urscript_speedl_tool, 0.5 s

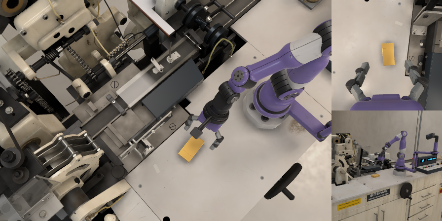R 99 900 217, -28 90 -34, -78 0 62, 82. Camera 997, 0 95 32, 100 0 0

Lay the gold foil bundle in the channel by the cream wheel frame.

speedl(in_tool([0.012, 0.006, 0.107, 0.00, 0.28, 0.02]), a=5)
rq_move(66)
